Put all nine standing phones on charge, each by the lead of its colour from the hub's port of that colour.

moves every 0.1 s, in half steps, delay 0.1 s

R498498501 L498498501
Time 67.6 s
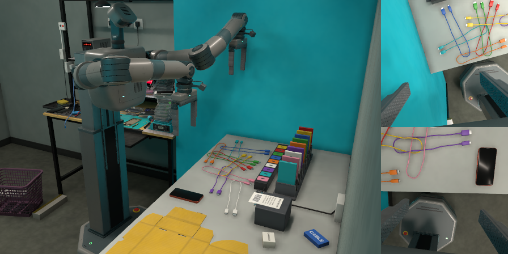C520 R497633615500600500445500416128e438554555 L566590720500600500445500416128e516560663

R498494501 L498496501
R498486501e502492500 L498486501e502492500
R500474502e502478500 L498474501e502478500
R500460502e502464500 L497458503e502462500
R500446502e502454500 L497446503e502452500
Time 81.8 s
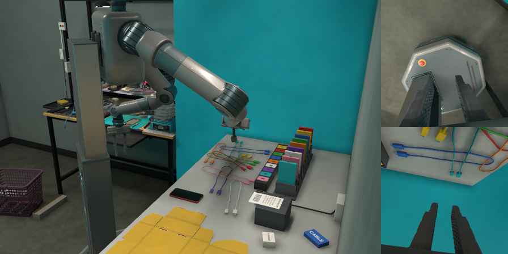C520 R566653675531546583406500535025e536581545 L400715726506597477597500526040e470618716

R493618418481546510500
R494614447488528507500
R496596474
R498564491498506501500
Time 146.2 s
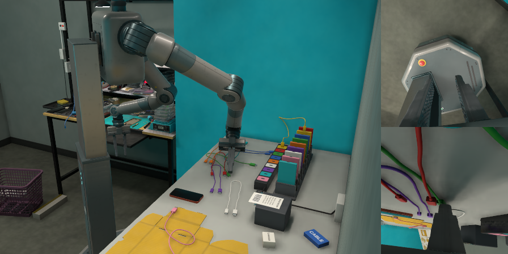C520 R548687618487556418599500484000e545586617 L400715726506597477597500526040e470618716

R487496501
R494486499
R498476500
R498478500
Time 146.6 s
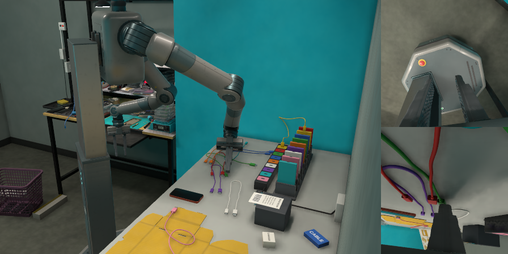C520 R546686619487556418599500484000e545586617 L400715726506597477597500526040e470618716

hold
hold
hold
hold
R503494521500500500525
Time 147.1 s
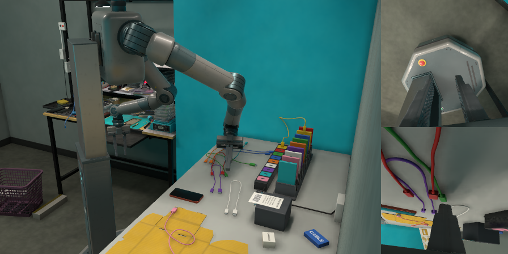C520 R546684619487556418599500484000e546584616 L400715726506597477597500526040e470618716

R506490545
R508488560
R506488559
R504492542
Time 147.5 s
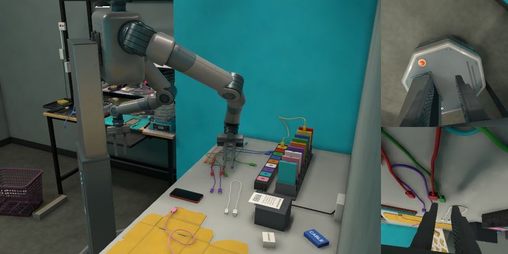C520 R547683624487556418599500484025e545584621 L400715726506597477597500526040e470618716

R501494521
hold
hold
R491496494513498497497
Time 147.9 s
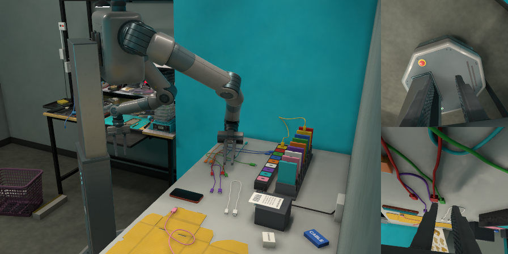C520 R548682630487556418599500484025e543585625 L400715727506597477597500526040e470618716

R480494487526496496500e540458436
R470490478541494493500
R463486475551492494500
R455486473559492494500
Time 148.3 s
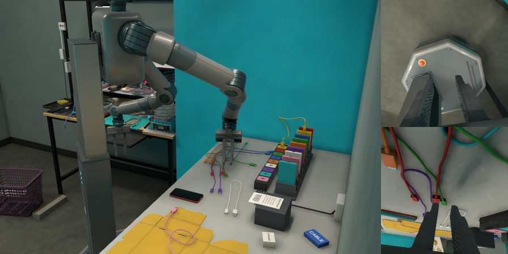C520 R546681628490565425599499486022e549579616 L400715727506597477597500526040e470618716

R447490473569490494500
R441494473577490496500
R436500474581490497500
R438506477581490499500
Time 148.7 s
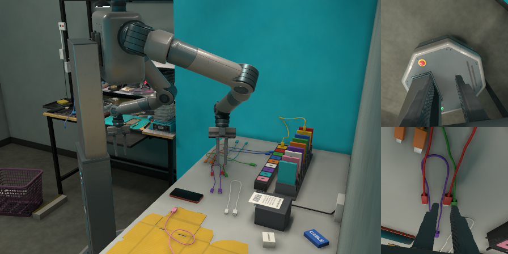C520 R538680624497589454600499493022e555570588 L400715726506597477597500526040e470618716

R447506481568490498500
R460504486552492498500e455490368
R475502492531496499500
hold
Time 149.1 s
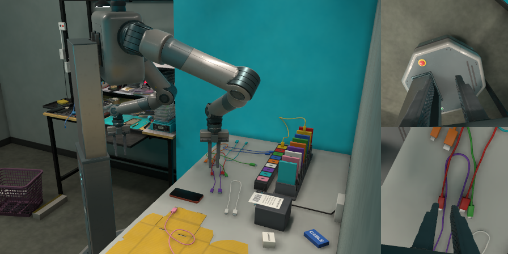C520 R529681620500600494600500498022e548567556 L400715726506597478597500526040e470618716

hold
hold
hold
hold
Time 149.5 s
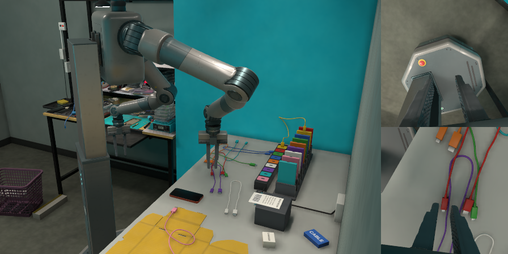C520 R528681620500600500600500499022e546566552 L400715726506597477597500526040e470618716

hold
R498498501
R497498503
hold
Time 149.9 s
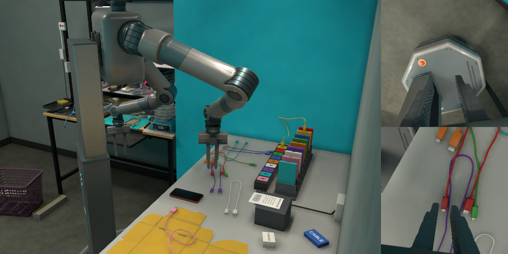C520 R528681619500600500600500499022e546566552 L400715726506597477597500526040e470618716

hold
hold
R496518501
R494536501
R494546501
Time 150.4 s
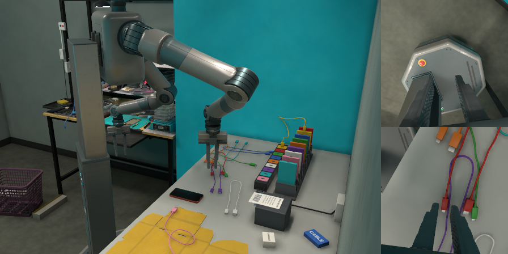C520 R528682620500600500600500499022e546567552 L400715726506597477597500526040e470618716

R496542501
R498528500
hold
hold
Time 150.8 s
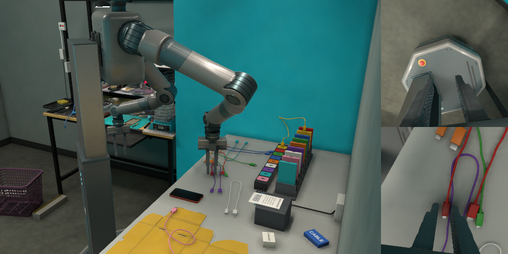C520 R528689620500600500600500499022e545571554 L400715726506597477597500526040e470618716

hold
hold
R498498501500500500478
hold
hold
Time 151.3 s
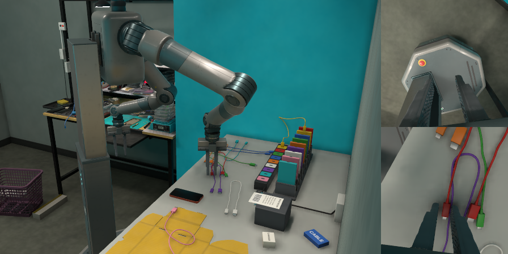C520 R528690620500600500600500499016e545572554 L400715726506597477597500526040e470618716

hold
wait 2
R500474500
R506452499
R537436501
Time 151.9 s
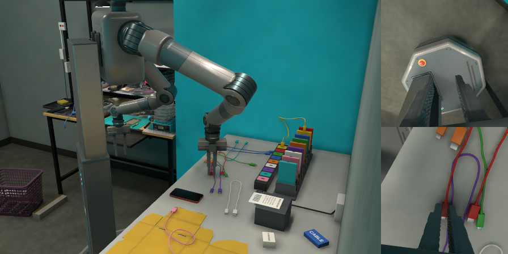C520 R528689620500600500600500499012e545571554 L400715726506597477597500526040e470618716

R572436501498500500500e520438494
R605446500
R622454505
R625454511496500499500
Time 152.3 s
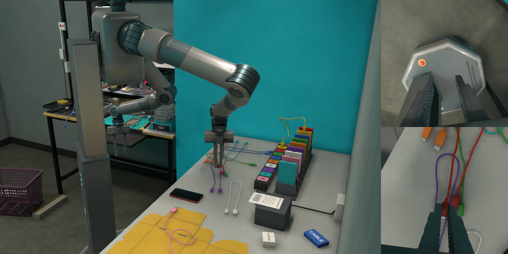C520 R538679620500600500600500499012e548562552 L400715726506597477597500526040e470618716

R620446523
R602430537496500499500e528450540
R582414551
R561402564496500499500
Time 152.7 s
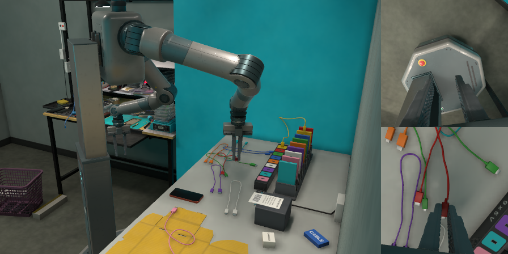C520 R558671623500600498600500499012e551554555 L400715726506597477597500526040e470618716

R542394574
R525390576
R514388577498500500500e524442555
R503386575
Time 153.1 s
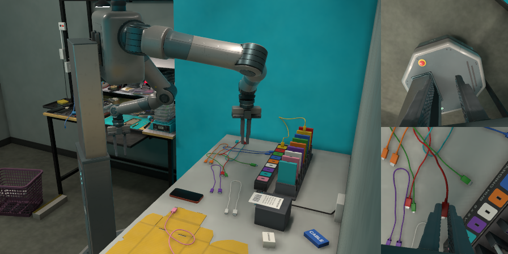C520 R567654634500600496600500499012e556545563 L400715726506597477597500526040e470618716

R495382573498500500500
R488378567
R481378561
R474376558498498501500e508436543
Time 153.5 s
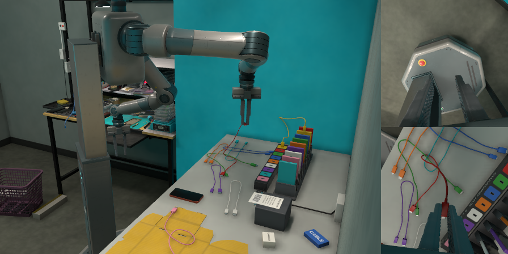C520 R568634646501600496600499499012e559535571 L400715726506597477597500526040e470618716

R467376552e505432538
R460374546e502428535
R455376541e498428533
R456374537500498500500
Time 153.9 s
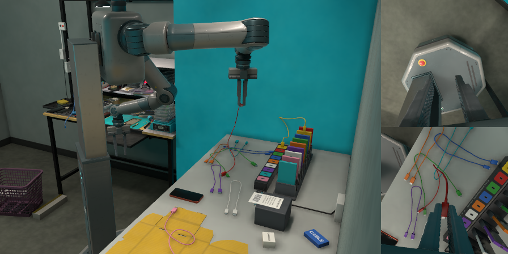C520 R563614656500600495600500500012e560524577 L400715726506597477597500526040e470618716

R455374532
R460370530
R463370524500498500500
R469366519e484426517
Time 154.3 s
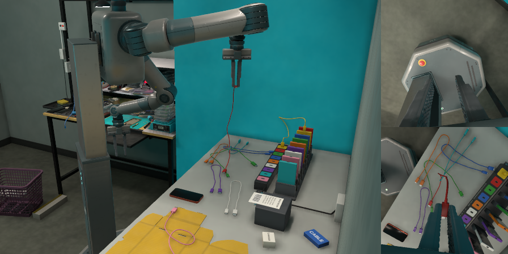C520 R556592661501600495600499500012e559512581 L400715726506597477597500526040e470618716

R472366512500498502500e481424512
R480362506500498502500e478426505
R486364499500496500500e477434501
R493366494e476438498
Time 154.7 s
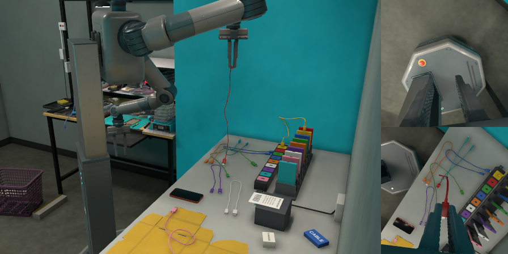C520 R552570664500600495600500502012e555499583 L400715726506597477597500526040e470618716

R496372493e476442498
R498390493500498500500e480452499
R497416495e483464502
R497448497
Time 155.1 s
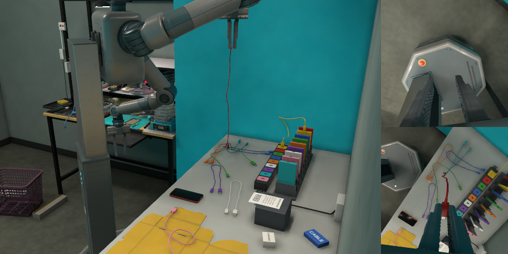C520 R551548663501600495600499503012e551489582 L400715726506597477597500526040e470618716

hold
hold
hold
hold
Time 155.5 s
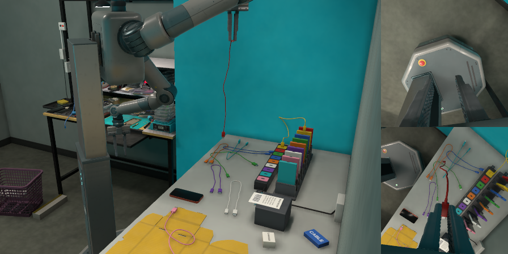C520 R551542663501600495600500504012e550486582 L400715726506597477597500526040e470618716

hold
hold
hold
hold
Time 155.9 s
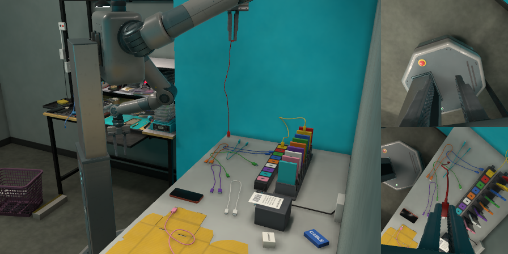C520 R551542663501600495600499504012e550486582 L400715726506597477597500526040e470618716

hold
hold
hold
R496498499
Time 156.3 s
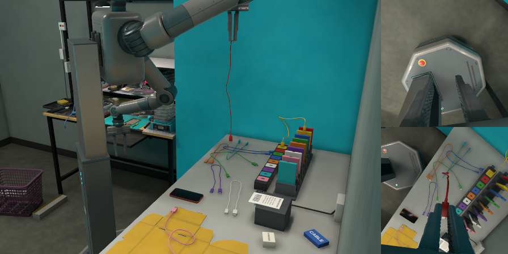C520 R551542663501600495600499504012e550486582 L400715726506597477597500526040e470618716

hold
hold
hold
hold
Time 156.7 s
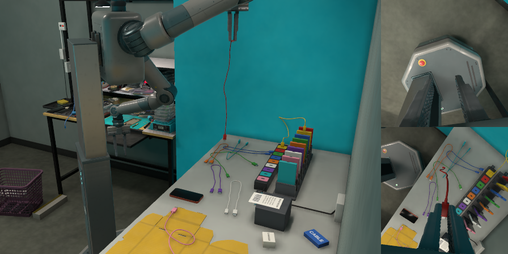C520 R551542663501600495600499504012e550486582 L400715726506597477597500526040e470618716

hold
hold
hold
hold
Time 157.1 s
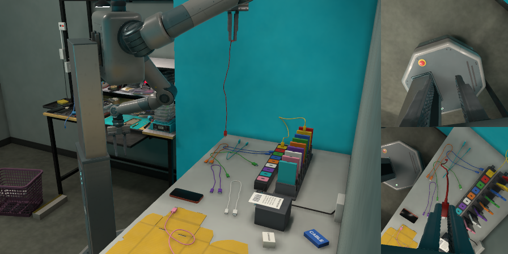C520 R551542663501600495600499504012e550486582 L400715726506597477597500526040e470618716

R515504464
R533510430500498500500
R545518408501494502500
R547522406500490502500e497536419
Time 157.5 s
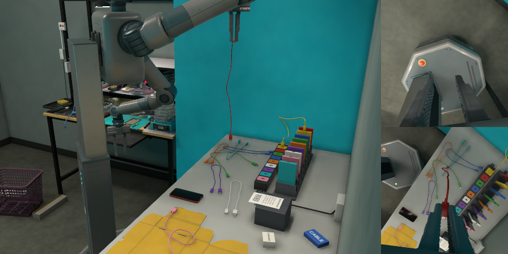C520 R554543659501600495600499504012e550487577 L400715727506597477597500526040e470618716

R547528408500480500500e494536422
R546534412500470500500
R543544416500456498500
R539554421500446500500
